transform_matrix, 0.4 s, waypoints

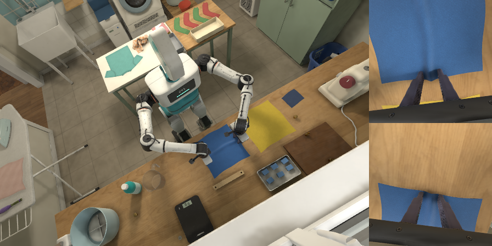R 536 -119 14, 0 0 -100, -100 6 0, 38. L 549 136 14, 0 -1 -100, -100 6 -1, 37. Base. Camera 792 -185 1230, -42 7 -90, 53 83 -18
right matrix: -0.059 -0.998 0.003 0.536 -0.998 0.059 -0.002 -0.119 0.002 -0.003 -1.000 0.014; gripper: 0.038
left matrix: -0.062 -0.998 0.005 0.549 -0.998 0.062 -0.009 0.136 0.009 -0.005 -1.000 0.014; gripper: 0.037
base: 0.000 0.000 0.000

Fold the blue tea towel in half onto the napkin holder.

right matrix: -0.059 -0.998 -0.001 0.536 -0.998 0.059 -0.005 -0.119 0.005 0.000 -1.000 0.008; gripper: 0.018
left matrix: -0.052 -0.999 0.002 0.550 -0.999 0.052 -0.011 0.136 0.011 -0.002 -1.000 0.012; gripper: 0.017
